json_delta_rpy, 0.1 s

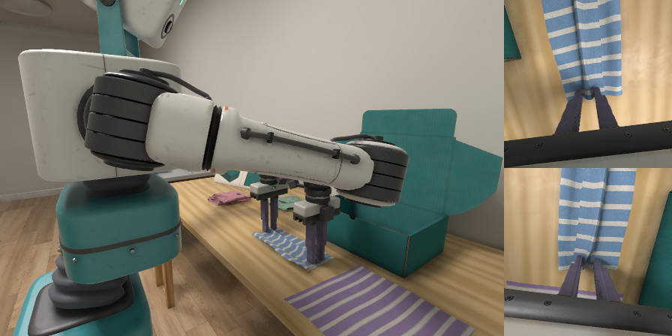R 501 -98 19, 2 0 -100, 100 -2 2, 23. L 507 129 18, 3 0 -100, -100 -3 -3, 24. Base. Camera 3 -558 405, 52 83 -20, 85 -53 0

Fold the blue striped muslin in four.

{"right": {"position": {"x": 0.7, "y": 0.1, "z": 0.4}, "rotation": {"roll": 0.1, "pitch": -0.1, "yaw": 0.2}, "grip": 0.22}, "left": {"position": {"x": 0.5, "y": 0.0, "z": -0.1}}}
